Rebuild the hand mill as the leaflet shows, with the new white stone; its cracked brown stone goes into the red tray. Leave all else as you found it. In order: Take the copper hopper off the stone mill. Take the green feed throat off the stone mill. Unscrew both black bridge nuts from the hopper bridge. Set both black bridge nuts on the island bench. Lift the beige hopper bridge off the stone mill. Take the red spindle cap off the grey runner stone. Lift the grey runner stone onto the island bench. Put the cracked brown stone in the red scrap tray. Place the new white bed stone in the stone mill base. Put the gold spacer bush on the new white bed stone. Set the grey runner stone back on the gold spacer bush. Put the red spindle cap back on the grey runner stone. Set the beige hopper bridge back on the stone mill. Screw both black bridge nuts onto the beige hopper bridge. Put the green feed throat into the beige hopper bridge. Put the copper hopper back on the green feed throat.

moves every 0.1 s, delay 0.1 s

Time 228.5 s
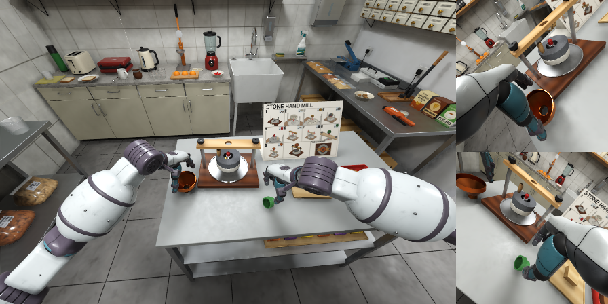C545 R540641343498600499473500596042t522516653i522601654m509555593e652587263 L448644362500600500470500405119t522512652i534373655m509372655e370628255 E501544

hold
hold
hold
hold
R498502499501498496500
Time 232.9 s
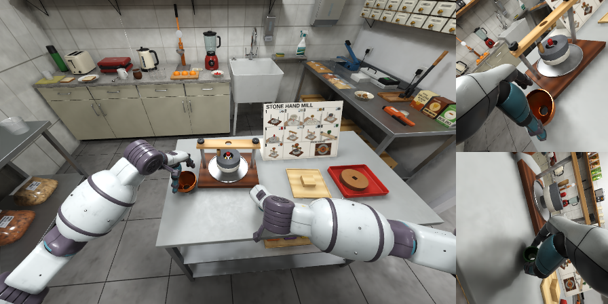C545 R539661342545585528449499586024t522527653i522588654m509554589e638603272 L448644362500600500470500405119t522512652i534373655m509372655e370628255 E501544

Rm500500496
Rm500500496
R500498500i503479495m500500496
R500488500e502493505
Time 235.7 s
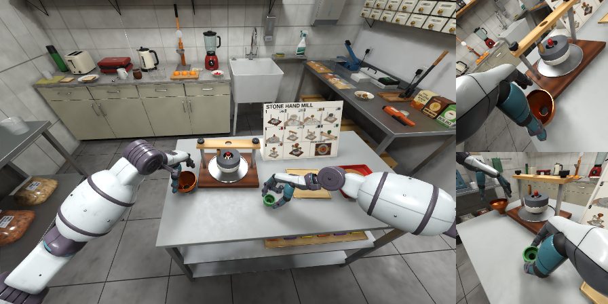C545 R541657344453583470447500585025t522527653i523589655m509556579e656582258 L448643362500600500470500405119t522512652i534373655m509372655e370628255 E501544

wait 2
R500501500
R500503500
R500505500
R500506500
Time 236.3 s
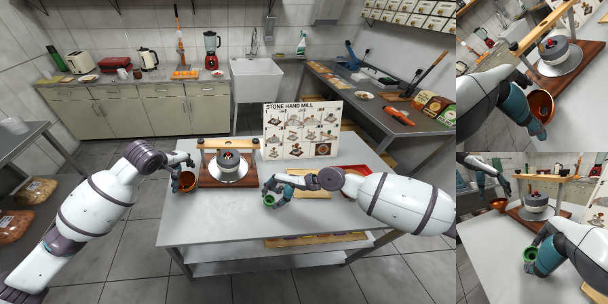C545 R541658344453583470447500585025t522527653i523589655m509556579e656582258 L448643362500600500470500405119t522512652i534373655m509372655e370628255 E501544

R500506500
R500505500
R500499500
hold
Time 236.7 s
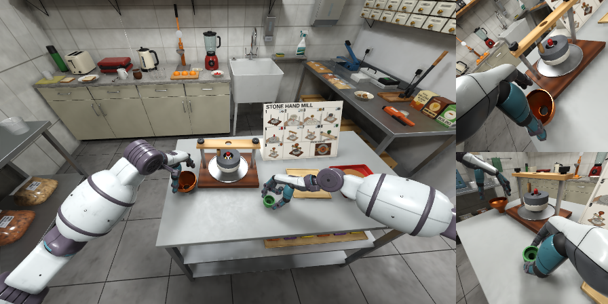C544 R541659344453583470447500585025t522527653i523588655m509556579e655583258 L448644362500600500470500405119t522512652i534373655m509372655e370628256 E501544

R499500500
hold
hold
hold
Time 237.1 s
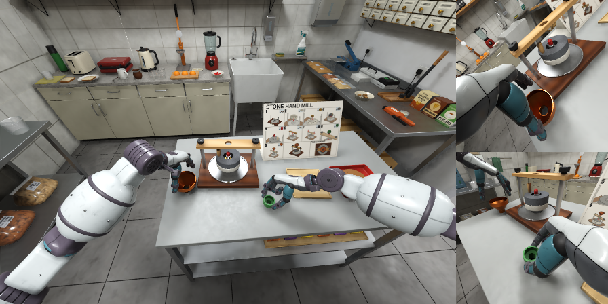C545 R541659344453583470447500585025t522527653i523588655m509556579e655583258 L448643362500600500470500405119t522512652i534373655m509372655e370628255 E501544

R500501500t501511498i501488498
Rt500501500i500499500
Rt500499500i500501500
R500500500
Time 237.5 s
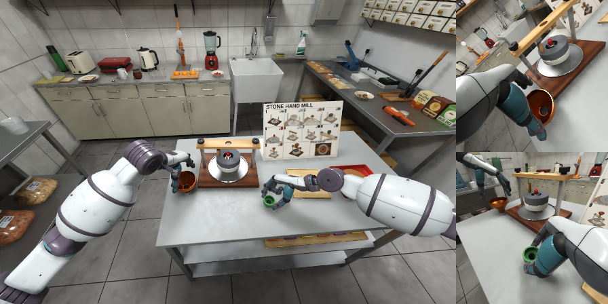C545 R541659344453583470447500585026t522526653i522589655m509556579e655583258 L448643362500600500470500405119t522512652i534373655m509372655e370628255 E501544

Rt500499500i500501500
hold
Rt500496500i500504500
R501499501t500492500i499508500m500499506
R505491503t500491500i499509500m500498509
R509482506m500498509
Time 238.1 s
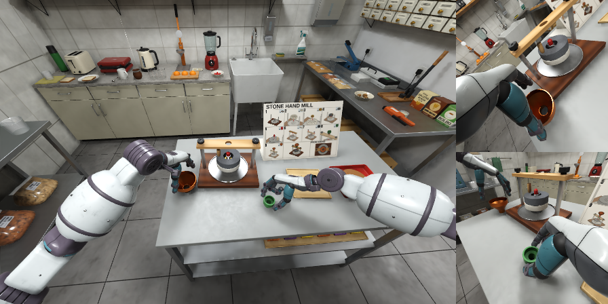C545 R542658344453583470447500585036t522520653i522596655m509555582e655583258 L448643362500600500470500405119t522512652i534373655m509372655e370628255 E501544

R509477505502502495500t500498500i500502500m500500507
R505478502504504490500m500500505
R498482498505506488500
R494487496506507486500
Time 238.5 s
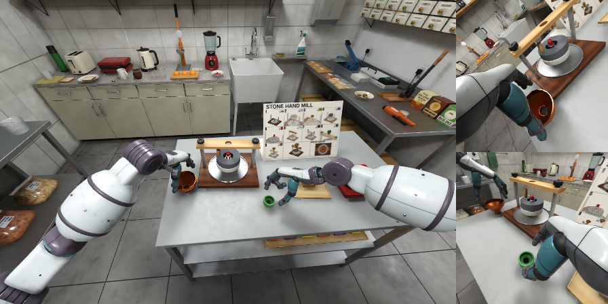C545 R545649346460588476451501587041t522516653i522600655m509554592e657577257 L448643362500600500470500405119t522512652i534373655m509372655e370628255 E501544

R492489496506507485500m500500501
R492489496507507485500
R493490496507507485500
R493490495507507485500
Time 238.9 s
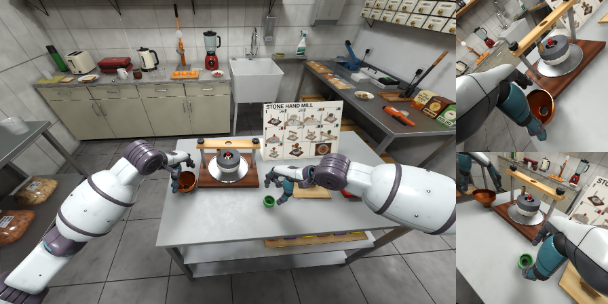C545 R543645344477597488461502592041t522516653i522600655m509554593e658576258 L448644362500600500470500405119t522512652i534373655m509372655e370628255 E501544

R493490496506506486500
R493492496505506487500
R495494497504504490500
R496496498503502493500e493504512
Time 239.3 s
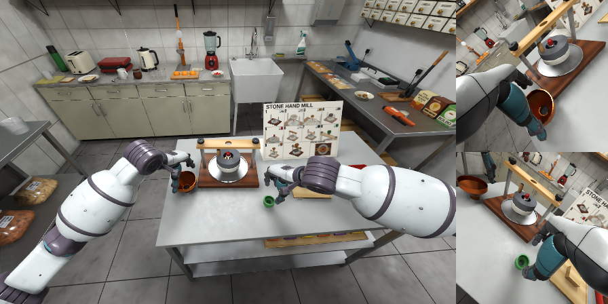C545 R541641343495600498471500596041t522516653i522600655m509554593e654580263 L448643362500600500470500405119t522512652i534373655m509372655e370628255 E501544

R498499499501501496500
hold
hold
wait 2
R500500500t499499500i500502500m500500501
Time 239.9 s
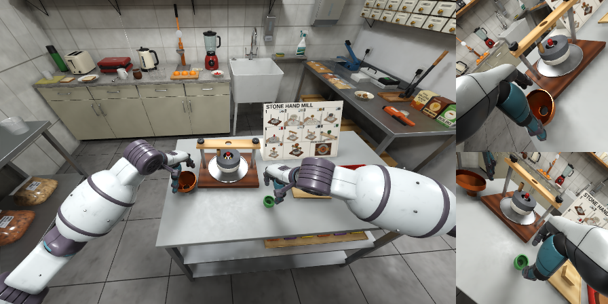C545 R540640343500600500472500596041t522516653i522600655m509554593e652581267 L448643362500600500470500405119t522512652i534373655m509372655e370628255 E501544

Rt499493501i502509501m499502514
Rt500483501i506518501m498518541
Rt500476499i507524499m499545555
Rt500478498i507515499m501568543
Ri507510498m502555519
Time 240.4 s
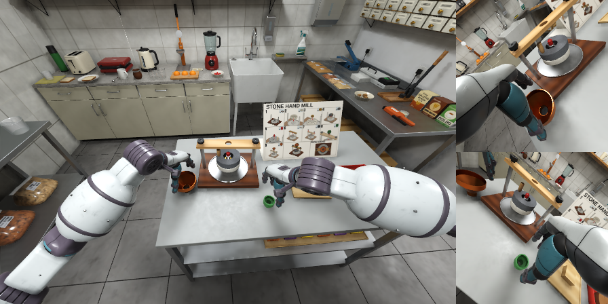C545 R540640343500600500472500596076t521499654i527620656m507572636e652581267 L448643362500600500470500405119t522512652i534373655m509372655e370628255 E501544

Rm502532503
Rm501512499
hold
hold
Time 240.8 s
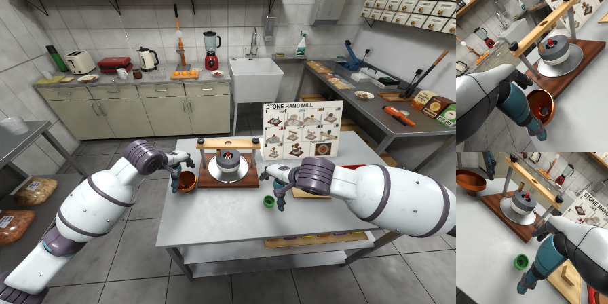C545 R540640343500600500472500596119t521486652i534629654m509629655e652581267 L448643362500600500470500405119t522512652i534373655m509372655e370628255 E501544

R499512501t500508502i500497501m500497500
R498523501t500511502i500493501m500493500
R498526501t500513501i500490501m500490500
R499520502t500511500i500490500m500490500
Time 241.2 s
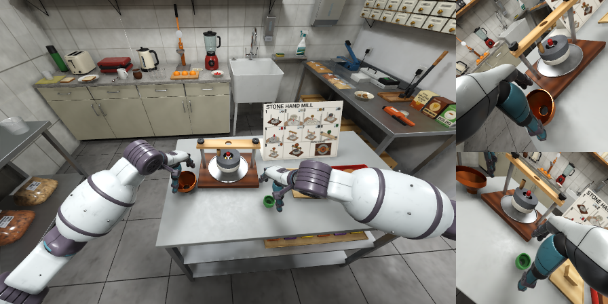C545 R540645343500600500472500596113t521493653i534625655m509627655e651584266 L448644362500600500470500405119t522512652i534373655m509372655e370628255 E501544

R499512501t500509499i500491499m500490500
Rt500509500i500491500m500489500
Rt500510500i500490500m500489500
Rt500505500i500490500m500489500
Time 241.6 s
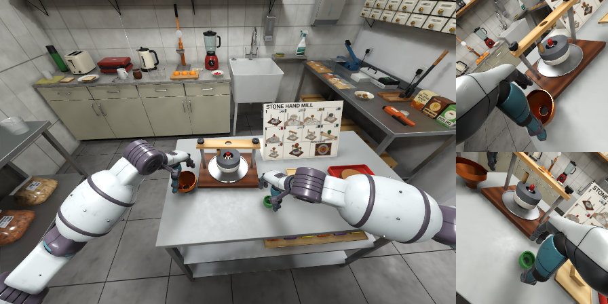C545 R539651344500600500472500596086t521506653i534612655m509613655e650587266 L448643362500600500470500405119t522512652i534373655m509372655e370628255 E501544

Rt500503500i500491500m500495500
Rt500503500i500497500m500495500
Rt500503500i500498500m500496500
Rt500499500m500499500
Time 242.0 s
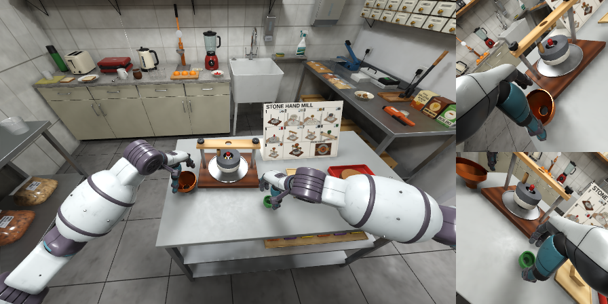C545 R539651344500600500472500596069t521512653i534601655m509603655e650586266 L448643362500600500470500405119t522512652i534373655m509372655e370628255 E501544

R501501500t500504500i500496500m500498500
R503507498500501500500t500502500i500497500m500497500
R504513496500502500500t500506500i500495500m500493500
R502516497t500507500i500493500m500491500
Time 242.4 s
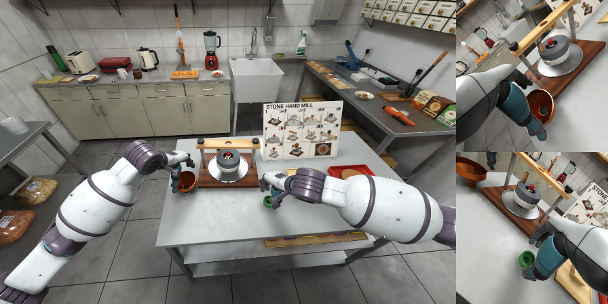C545 R540652344500600500473500596063t521516653i534598655m509600655e650587265 L448643362500600500470500405119t522512652i534373655m509372655e370628255 E501544

R501515499t500510500i500490500m500490500
R500509500t500511500i500489500m500489500
R500503500t500510500i500494500m500495500
Rt500500499i500498499m500499499
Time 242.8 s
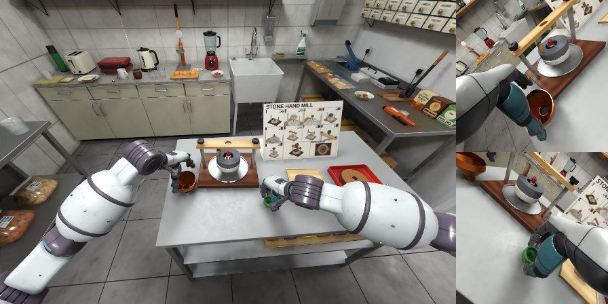C545 R541658343500600500474500597043t521525654i534588655m509588655e650589264 L448643362500600500470500405119t522512652i534373655m509372655e370628255 E501544

Rt501511497i499494498m500495497
Rt502522495i499488497m500489496
Rt503529493i498486497m499487496
R500498500
